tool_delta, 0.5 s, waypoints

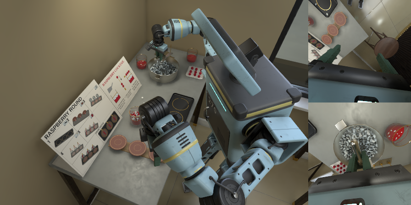R 47 942 1280, 8 99 9, -79 1 61, 15. L 5 722 440, 0 100 0, 21 0 -98, 110. Base. Camera 1970, 1 74 68, 100 -1 0

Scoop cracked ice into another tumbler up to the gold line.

R515489489498508471485 L500500500 B500500500
